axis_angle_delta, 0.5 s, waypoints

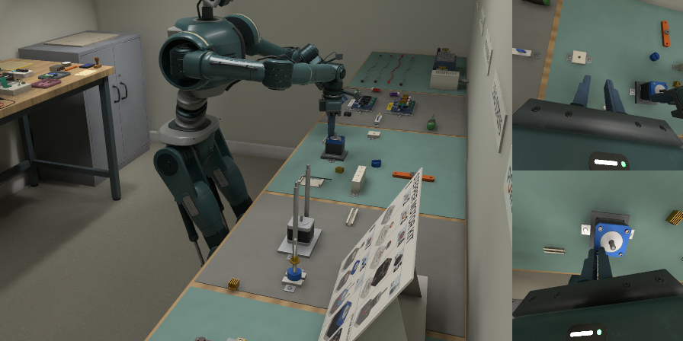R 469 21 80, 0 0 -100, 32 -95 0, 5. L 472 198 148, 67 -6 -74, -10 -100 0, 26. Base. Camera 820 -1769 714, -30 87 -40, 94 33 0

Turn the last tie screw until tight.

right position: 0.0 0.0 0.0; rotation: 0.00 0.00 -1.00 64.5; gripper: 0.0
left position: 0.0 0.0 0.0
